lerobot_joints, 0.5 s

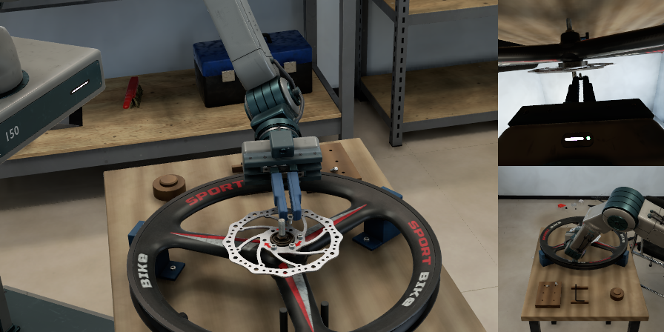R joints -21 63 -25 90 -91 48 -27, 720 -148 123, 48 -84 -26, 87 49 0, 7. Torso joints 555. Camera 1099 -1018 745, -39 77 -50, 90 42 -5
{"j1.pos": -21.3, "j2.pos": 63.1, "j3.pos": -25.1, "j4.pos": 90.3, "j5.pos": -90.9, "j6.pos": 48.0, "j7.pos": -27.3, "grip.pos": 7, "t1.pos": 555.3}

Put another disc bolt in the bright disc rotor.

{"j1.pos": -21.4, "j2.pos": 64.1, "j3.pos": -25.1, "j4.pos": 89.9, "j5.pos": -91.1, "j6.pos": 48.2, "j7.pos": -26.5, "grip.pos": 0, "t1.pos": 555.3}
